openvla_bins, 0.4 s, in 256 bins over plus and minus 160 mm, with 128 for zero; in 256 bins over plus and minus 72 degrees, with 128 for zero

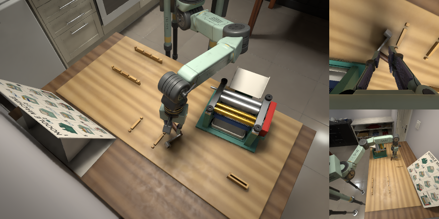R 35 72 811, 4 55 84, -95 -25 20, 22. Base. Camera 795, -3 -55 -83

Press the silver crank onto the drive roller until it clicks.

123 141 120 130 157 174 46 128 128 128
